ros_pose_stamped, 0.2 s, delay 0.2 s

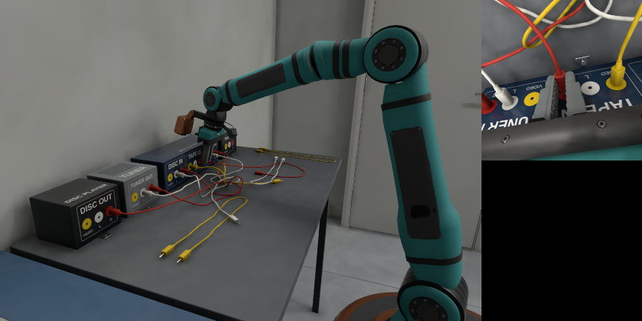R 756 -281 857, 24 -3 -97, 13 99 0, 12. Camera 361 769 1198, 24 -93 -29, -97 -25 1
pose: {position: {x: 0.7562, y: -0.2810, z: 0.8573}, orientation: {x: 0.066, y: 0.990, z: -0.010, w: 0.121}}
gripper: {position: 0.0117}

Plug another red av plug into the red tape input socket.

pose: {position: {x: 0.7675, y: -0.2824, z: 0.8572}, orientation: {x: 0.066, y: 0.990, z: -0.010, w: 0.124}}
gripper: {position: 0.0001}
